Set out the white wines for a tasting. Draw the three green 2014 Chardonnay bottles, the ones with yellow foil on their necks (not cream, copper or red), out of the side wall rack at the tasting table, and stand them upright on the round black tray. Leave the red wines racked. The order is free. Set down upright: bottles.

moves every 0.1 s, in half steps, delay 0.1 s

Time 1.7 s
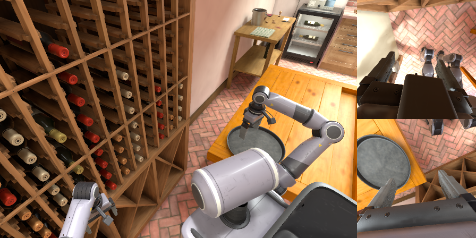C542 R589680425501600499424500435094e650645394 L432710332500600500576500565094e436666261

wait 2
L502502504502498500500
L505506511504496498500
L508512519508494495500
L513516527511492493500
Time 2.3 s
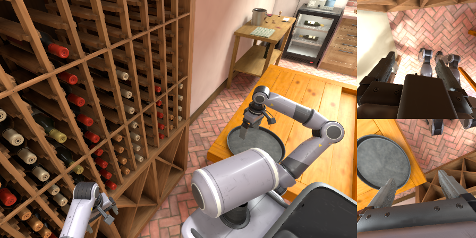C542 R589680425501600499424500435094e650645394 L433711333501600502574498567094e436666261

L518518532513488492500
L521522540515484490500
L525524548519482488500
L530526553520480484500
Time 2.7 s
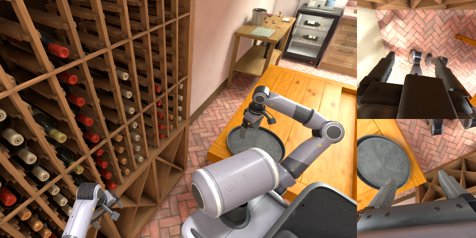C542 R589680425501600499424500435094e650645394 L437715341507599512567487573094e435668263

L534524557522476479500
L539524562523472475500
L543524566525470473500
L548522567525468467500e495510509
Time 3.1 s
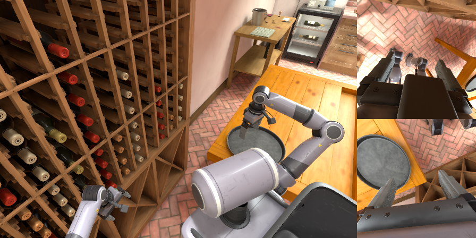C542 R589680425501600499424500435094e650645394 L444720353518594530549465580094e434671265

L550516569526464463500e495514509
L550510569525460457500e493520509
L550506567525458451500
L548500567522456447500
